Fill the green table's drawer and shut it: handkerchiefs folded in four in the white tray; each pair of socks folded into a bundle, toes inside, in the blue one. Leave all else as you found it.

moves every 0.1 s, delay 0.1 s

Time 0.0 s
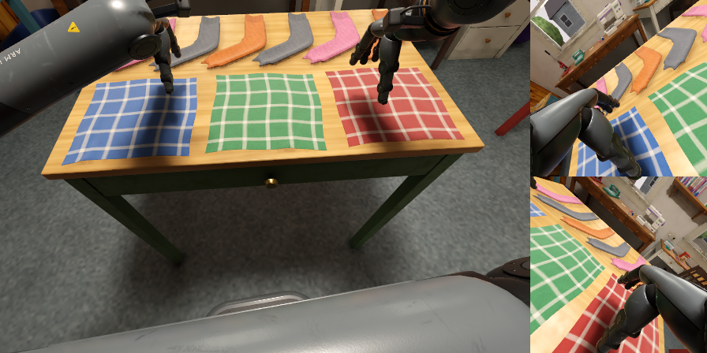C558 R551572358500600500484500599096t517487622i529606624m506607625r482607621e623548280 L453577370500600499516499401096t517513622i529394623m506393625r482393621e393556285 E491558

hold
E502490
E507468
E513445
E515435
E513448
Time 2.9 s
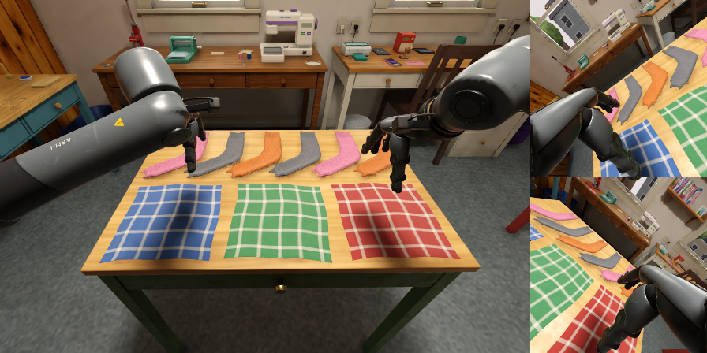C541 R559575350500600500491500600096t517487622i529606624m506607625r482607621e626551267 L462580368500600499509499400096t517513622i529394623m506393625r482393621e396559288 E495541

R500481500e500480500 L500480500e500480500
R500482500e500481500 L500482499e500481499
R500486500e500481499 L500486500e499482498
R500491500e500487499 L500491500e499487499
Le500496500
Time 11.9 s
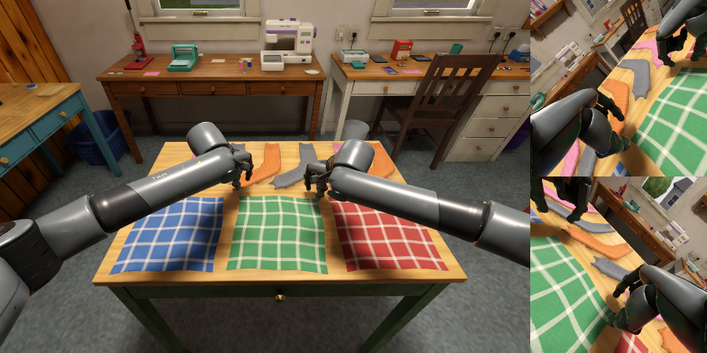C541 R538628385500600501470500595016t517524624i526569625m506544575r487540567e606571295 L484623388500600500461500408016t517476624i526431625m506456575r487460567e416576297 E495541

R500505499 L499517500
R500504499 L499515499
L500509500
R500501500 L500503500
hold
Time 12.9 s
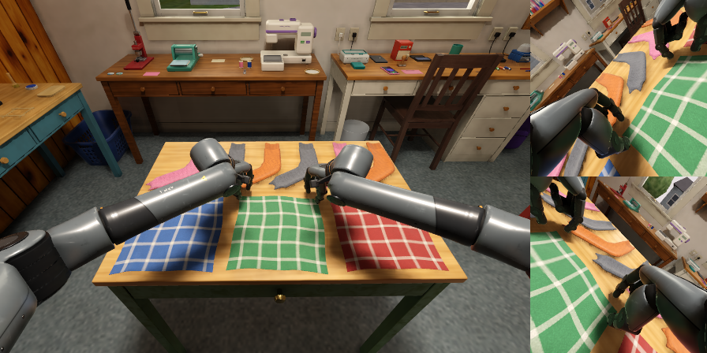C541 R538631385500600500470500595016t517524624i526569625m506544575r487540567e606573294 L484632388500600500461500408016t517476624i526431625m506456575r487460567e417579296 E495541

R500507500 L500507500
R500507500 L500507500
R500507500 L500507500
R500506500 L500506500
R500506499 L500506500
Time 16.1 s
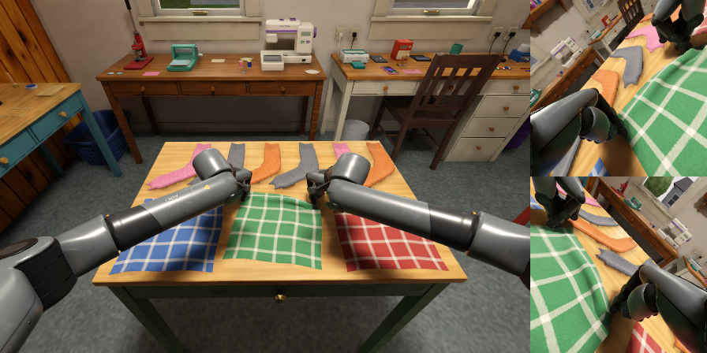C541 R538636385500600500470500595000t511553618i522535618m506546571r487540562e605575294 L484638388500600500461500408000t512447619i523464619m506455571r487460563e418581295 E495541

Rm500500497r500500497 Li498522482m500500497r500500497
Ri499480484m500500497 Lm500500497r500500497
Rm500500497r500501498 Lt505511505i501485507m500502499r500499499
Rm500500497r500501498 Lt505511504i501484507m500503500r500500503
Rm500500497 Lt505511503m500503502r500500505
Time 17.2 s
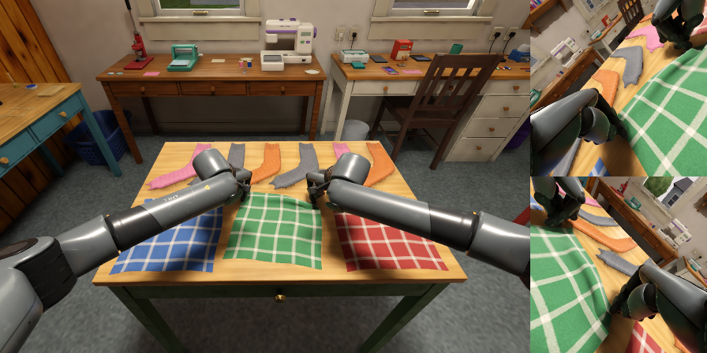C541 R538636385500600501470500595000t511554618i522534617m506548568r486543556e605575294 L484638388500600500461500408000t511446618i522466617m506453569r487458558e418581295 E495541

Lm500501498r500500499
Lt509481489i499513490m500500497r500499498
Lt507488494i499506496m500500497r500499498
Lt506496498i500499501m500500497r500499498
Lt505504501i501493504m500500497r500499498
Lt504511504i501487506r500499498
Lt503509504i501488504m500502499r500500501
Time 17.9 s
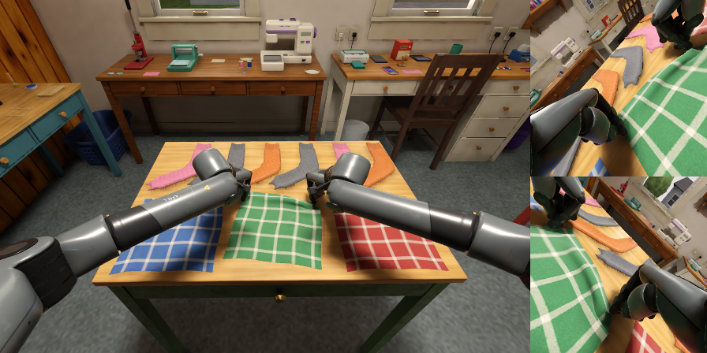C541 R538636385500600501470500595000t511554618i522534617m506548568r486543556e605575294 L484638388500600500461500408000t512447618i523462619m506452566r486456555e418581295 E495541

Lt503508504m500503500r500501503
Lm500504501r500502504
Lt502506503m500502502r500502504
hold
Li501491504m500501502
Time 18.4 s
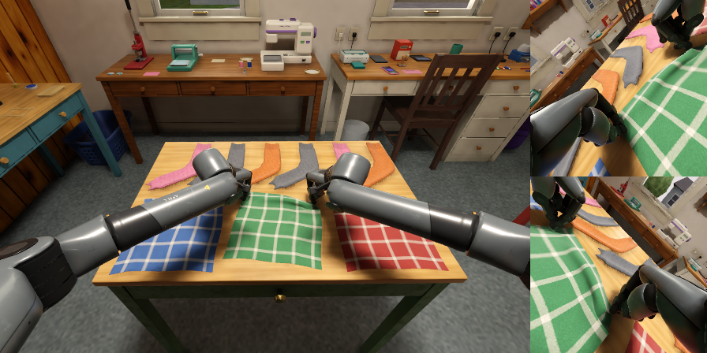C541 R538636385500600501470500595000t511554618i522534617m506548568r486543556e605575294 L484638388500600500461500408000t512450620i523459620m506455566r487459559e418581295 E495541

Lt501506502r500500501
hold
Lr500500501
Lt500506501
Li501492504
Li501492504
Lt501503502i500498502m500500501
Lt504488496i499512494m500500501
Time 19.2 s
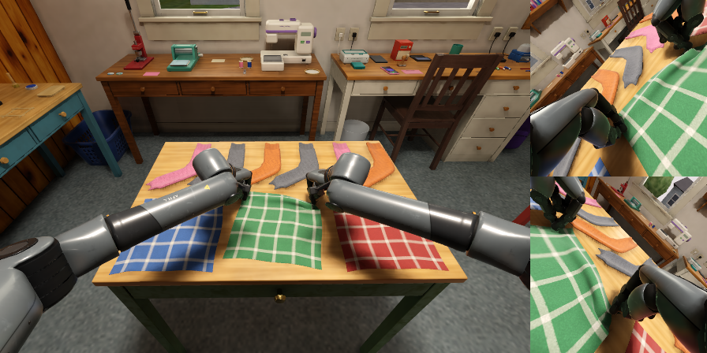C541 R538636385500600501470500595000t511554618i522534617m506548568r486543556e605575294 L484638388500600500461500408000t511453620i523455622m506456568r487459561e418581295 E495541

Lt507475488i498525483m500499500r500500499
Lt508469483i498529478m500500498r500499498
Lt508473484i498523482m500500497r500500497
Lt509476487i499517487m500500498r500499497
Lt509479487i499512490
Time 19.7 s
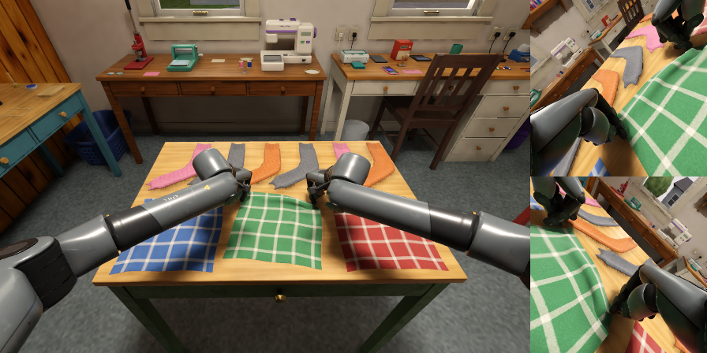C541 R538636385500600501470500595000t511554618i522534617m506548568r486543556e605575294 L484638388500600500461500408000t510446617i522469615m506453567r487458559e418581295 E495541

Lt507486492i499506495m500499498r500499498
Lt505494497i500499500r500499498
Lt504503501i501493504r500499498
Lt502511505i501487507m500499497r500499498
Lt501514506i501485507m500501498
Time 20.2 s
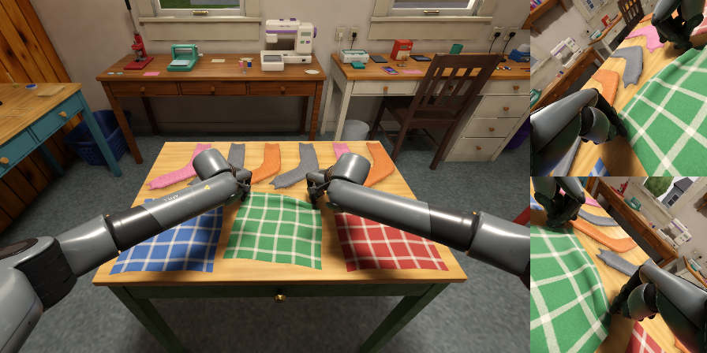C541 R538636385500600501470500595000t511554618i522534617m506548568r486543556e605575294 L484638388500600500461500408000t512445616i523463619m506451566r486456555e418581295 E495541

Lm500503500r500501502
Lm500505501r500502504
Lt503495499i499506497m500504503r500502505
Lt506481492i499520488m500502502
Lt508472484i498528479m500501500r500499500
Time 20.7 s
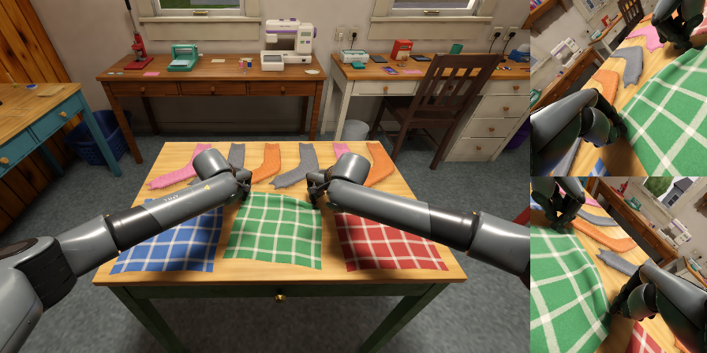C541 R538636385500600501470500595000t511554618i522534617m506548568r486543556e605575294 L484638388500600500461500408000t511450619i523459621m506456566r487459559e418581295 E495541

Li498525481m500500498r500499498
Lt509475486i499519485m500500498
Lt508480488i499513490m500500498r500499498
Ri499481485 Lt507487493i500505496m500499498r500499498
Lt505494496i500499500r500499498
Lt504503501i501493504m500499498r500499498
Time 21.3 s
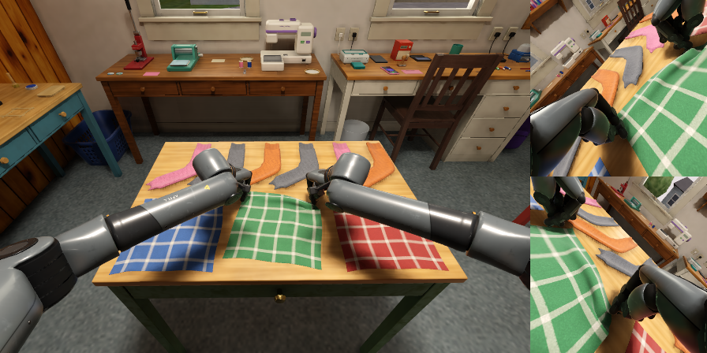C541 R538636385500600501470500595000t512554618i522534618m506548568r486543556e605575294 L484638388500600500461500408000t512443615i522466617m506452565r486457556e418581295 E495541

Ri499480484 Lt502511505i501487506m500499498r500499498
Lt501513507i501485507m500502499r500500499
Lt501517507i501482507m500505503r500502504
Lt501518504i501489504m500505510r501503511
Lt502511502i500496501m500503508r500503509
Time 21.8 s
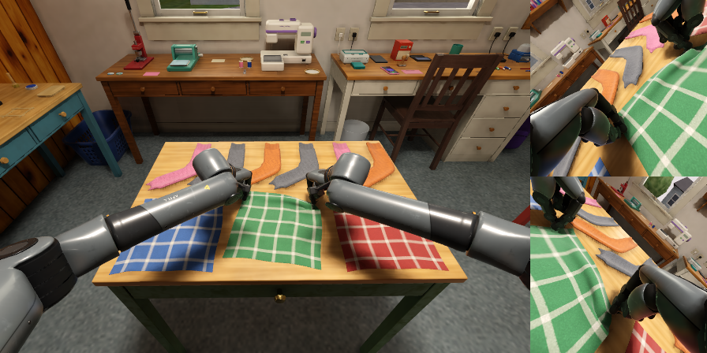C541 R538636385500600501470500595000t511554618i522534618m506548568r486543556e605575294 L484638388500600500461500408000t511454621i523454622m506455565r487458557e418581295 E495541

Lt505492495i499513493m500500503r500501504
Lt506473487i498527483m500500498r500499498
Lt507469484i498530480m500500497r500500497
Li498526482m500500497r500500497
Lt508483491i499514490m500500497r500500497
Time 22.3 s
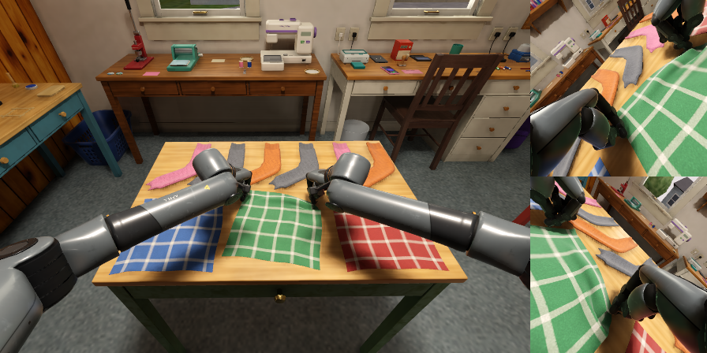C541 R538636385500600500470500595000t511554618i522534618m506548568r486543556e605575294 L484638388500600500461500408000t512448616i522469614m506456569r487459561e418581295 E495541

Lm500500497
Lt507485493i499511491m500500497r500499497
Lt506492498i500506495m500500497
Lt504500502i500500499m500500497r500499497
R500498500 L500498500t503506505i500494502m500500497
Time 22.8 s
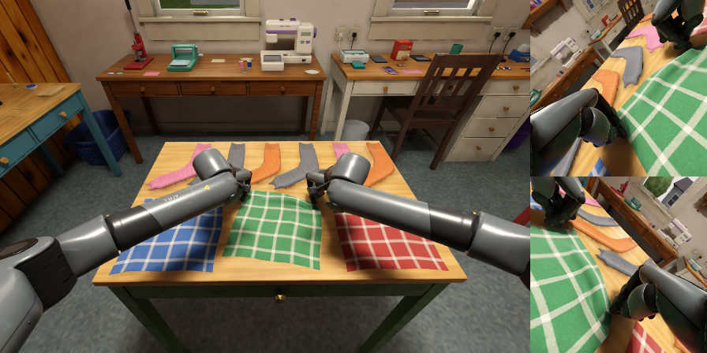C541 R538636385500600501470500595000t511554618i522534618m506548568r486543556e605575294 L484638388500600500461500408000t512447617i522466616m506455566r487458557e418581295 E495541

R500496500 L500495500t502513507i501488505m500500497r500499498
R500493500 L500492500t502514507i501486506m500500497r500499499
R500491500 L500491499m500501500r500500501
R500490500 L500490499t502511504m500501503r500501503
R500491500 L500489500m500501504r500501504
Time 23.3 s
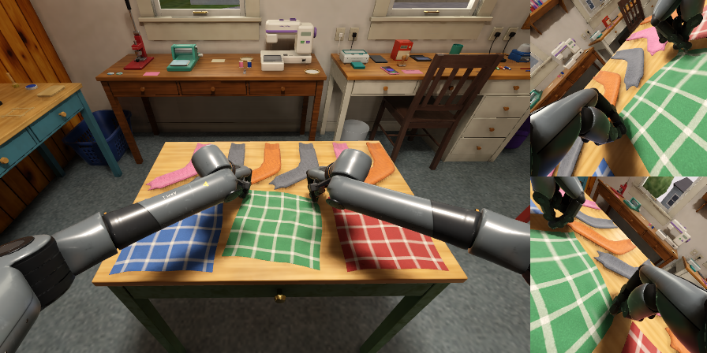C541 R538633385500600501470499595000t511554618i522534617m506548568r486543556e605574294 L484635388500600500461500408000t511454622i523459618m506455563r486458556e417581295 E495541

R500491500 L500490500t502508502m500500504r500501504e497493502
R500492500t506499501i500504502m500499498r500501499 L500491500t501508502m500500503
R500494500t506496502i501507504m500500497r500501498 L500494500
Rt505493503i501509505r500501498 L500497500i501492503
Rt505501500i500501500m500500497r500501498 Lt501507502
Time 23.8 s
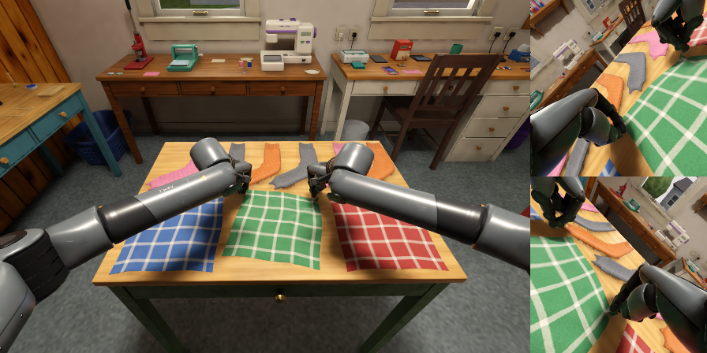C541 R538629385500600501470499595000t512550619i523540621m506548565r486543555e606572294 L484631388500600500461500408000t510457622i523456620m506456568r487459561e416578296 E495541

Rt504492503i501510503m500498499r500500501 Lt501506502
Rt503491504i501511503m500496502r500498505 Lt501498499i500502499m500500501r500500501
Ri501511503m500496505r500498507 Lt503482492i499517492
Ri501510502m500498506r500498507 Lt506469483i498529483m500500499r500500499
Rt503493503i501511503m500499506r500499506 Lm500500497r500500497
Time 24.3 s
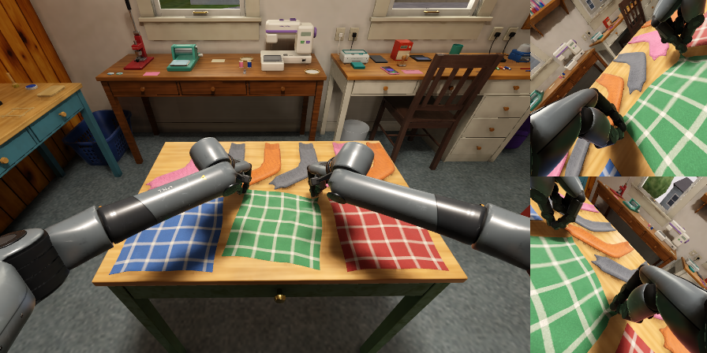C541 R538629385500600501470500595000t511546621i523543622m506544569r487541561e606572294 L484631388500600500461500408000t511451619i523462617m506456569r487459561e416578296 E495541

Rm500500505r500499505 Lt504488494i499511493
Rt502497501i500506502m500500501r500500501 Lt501498500i500499500m500500498
Rm500500499r500500498 Lt500502501i500495502m500501500
Rt502496501i501505502m500500497 Lt501520508i502473511m500502515
Rt501496501r500500498 Lt497537509i504450513m500484545r500500503
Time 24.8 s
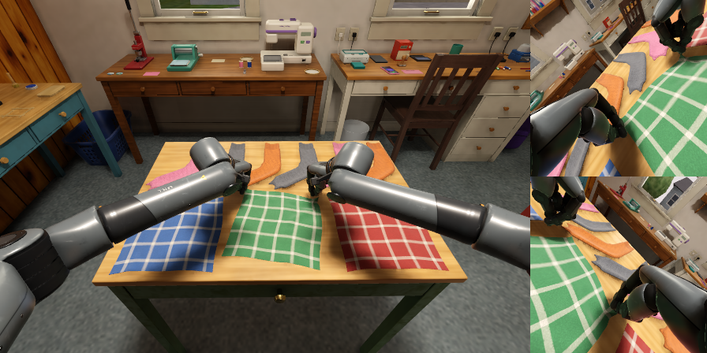C541 R538629385500600501470500595000t511547621i523544621m506544571r487541563e606572294 L484631388500600500461500408000t510450619i523462617m506456570r487459558e416578296 E495541

Rm500500498 Lt497554504i506437508m500452555r500501506
Rt501495501i501506502 Lt502548497i504456500m500438539r500501508
Lt504532495i502476496m500458514
Lt506516496i501487496m500481500
Rr500501499 Lt504506499m500491499
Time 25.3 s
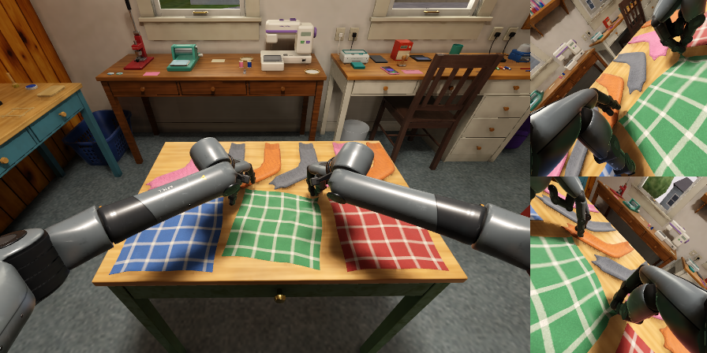C541 R538629385500600500470500595000t511546621i523545621m506544569r487541562e606572294 L484631388500600500461500408096t512511621i529396624m506399625r487460567e416578296 E495541

Rt500495502i500507503 Lt503502500i500497499
Rt498496501i500505502 Lm500496500
Rt497494502i501507503m500500501
Rt495484503i502518505m500499512r500499501 Lt501501500
Rt498464504i504540505m500510537r500499502
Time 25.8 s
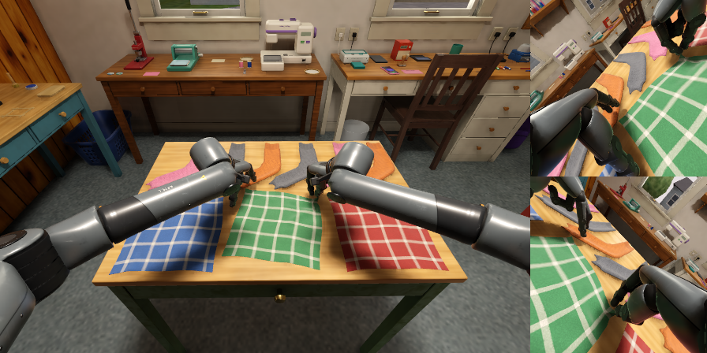C541 R538629385500600500470500595000t508539623i524554625m506543572r487541561e606572294 L484631388500600500461500408096t515513621i529393623m506393625r487460567e416578296 E495541

Rt503459501i505550500m500540552r500499504
Rt506462497i504539496m500562541r500499505 Lt501499500i500501500
Rt505473495i502521495
Rt505484496i501509497r500500502
Rt504493498i500503499m500510499 Lt500500501
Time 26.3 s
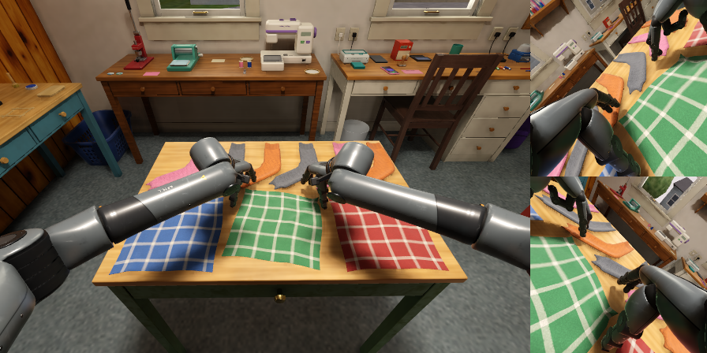C541 R538629385500600500470500595096t513488622i529606623m506603625r487540567e606572294 L484631388500600500461500408096t517512621i529394623m506393625r487460567e416578296 E495541

Lt500501500
hold
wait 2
Rt501501501
Ri500499501
hold
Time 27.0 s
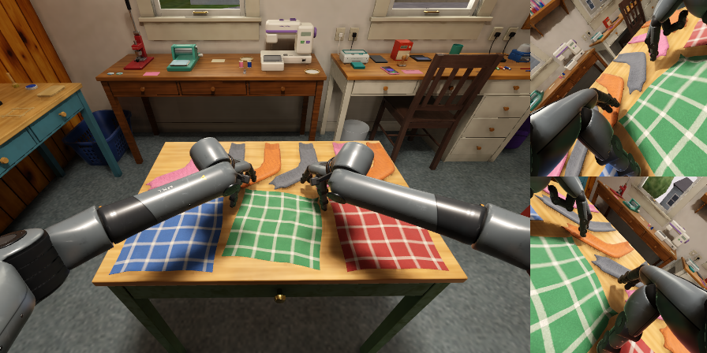C541 R538629385500600500470500595096t516487622i529607623m506607625r487540567e606572294 L484631388500600500461500408096t517513621i529394623m506393625r487460567e416578296 E495541

Rt501512502i499495502m500495500 Lt500488502i499510501m500505500
R499500499500502500500i499490502m500490500 L501500500t500482502i498515501m500511500
R499500498500503500500t500510501i499486501m500489500 L502500500500499499500t500483502i499515501m500512500
R499500498500504501500t500509500i499488500m500489500e501498500 L502500501t500487500i499513500m500512500
R500500498500505500500t500511500i499491499m500489500 L502500501501498500500t500487500i499513500m500512500
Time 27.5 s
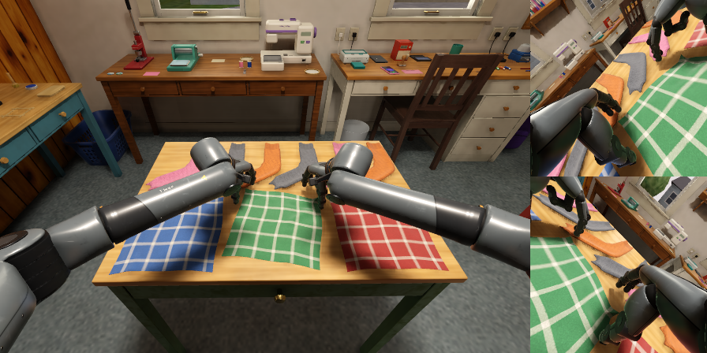C541 R538629385500600500474499597076t517500624i528591625m506595625r487540567e606572294 L485631388500600500462500407070t517495624i527412625m506406625r487460567e417578296 E495541

R500500498500505500500t500512500i499490500m500489500 L502500501t500487500i499513500m500512500
R499500497500505500500t500514500i499489500m500488500 L502501500500498500500t500493500i499505500m500512500
R499500497501505500500t500511500i499489500m500488500 L502500501500498500500t500496500i500505500m500511500
R499500497501506500500t500502500i500499500m500499500 L503500501500498500500t500498500m500505500
R499501497500506500500t500506499i500497499m500497499r500500498 L503500501500498500500t500502500i500500501
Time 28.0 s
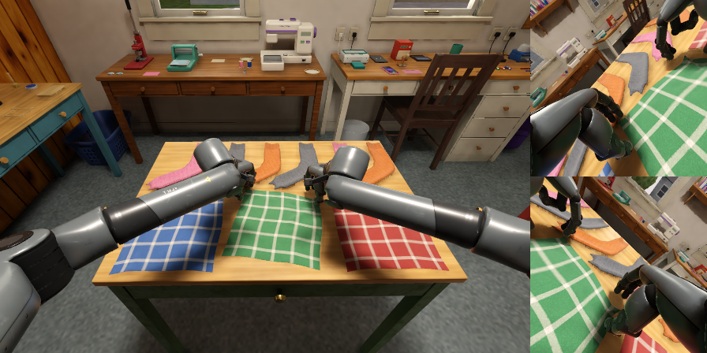C541 R537629383500600502484498599045t517517624i526578625m506579625r487540567e606573294 L486631389500600501466501406043t517483624i526424624m506423625r487460567e418579297 E495541

R500501497500506500500t500501500i500497500m500497500r500501500 L502500501t500497500i500502500m500502500r500500499
R500501497500506500500i500497500m500497500r500500499 L502500501501498500500t500499500i500501500m500502500r500499500
R499501497500506500500t500507499i500495500m500494499r500500498 L502500501501498500500t500496499i500503499r500500499
R499500498500506500500t500501500i500499500m500499500r500500501 L503501500500498500500t500499500i500500499m500501500r500500501
R499500498500505500500t500499500m500499500r500500501 L502501501i500499500
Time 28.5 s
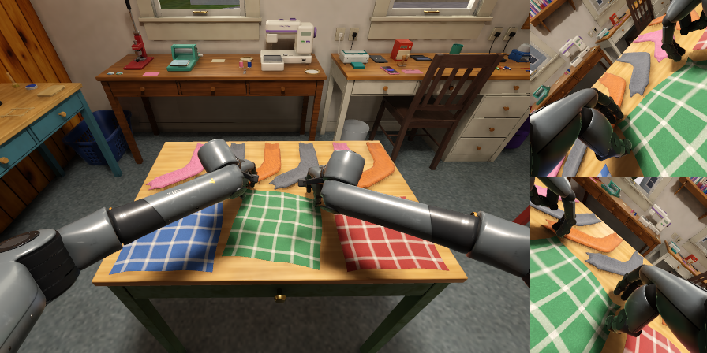C541 R537630382500600502495498600035t517522623i526574625m506574624r487540565e605575294 L488631389500600501469501405039t517480623i526426624m506424625r487460566e420579297 E495541

R499500498500504500500 L502500501501499500500t500501500
R499501498500504500500 L502500501501499500500i500500501
R500500498500504500500 L502500500500499499500
R500501498500503500500 L501501500500499499500
R500503499 L501503500500499500500
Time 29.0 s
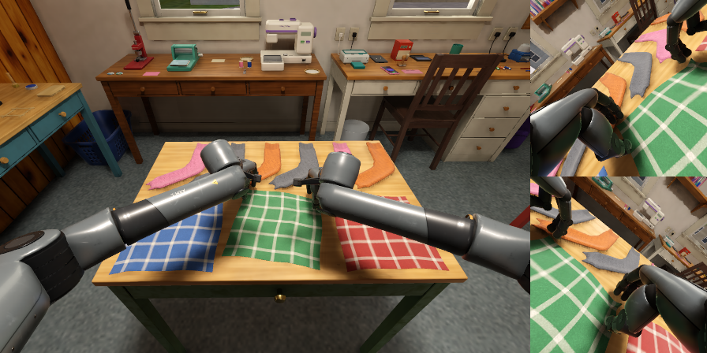C541 R537630381499600502502498600040t517519623i526575625m506575625r487540566e604576294 L488631390501600502471502404040t517481623i526425625m506425625r487460567e420580297 E495541

R500505500 L501505500
R500506500 L500506500
R500506500 L499506500
R500507499 L499507500
R500507499 L500507500
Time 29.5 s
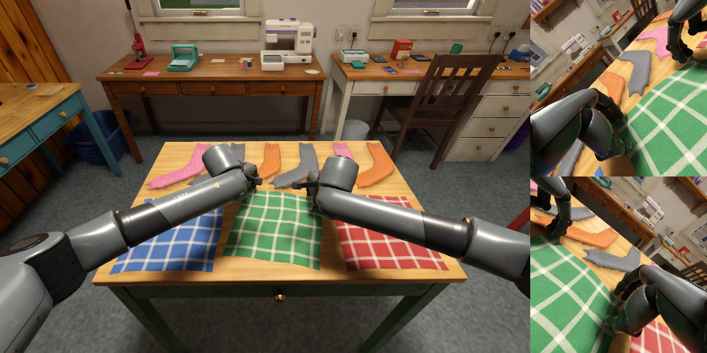C541 R537633381500600502502498600040t517518623i526575625m506575625r487540566e604577294 L488634390501600502471502404040t517481623i526425625m506425625r487460567e421581297 E495541

R500507500 L500507500
R500505500 L500506500
R500505500 L500506500
R500503500 L500504500
hold
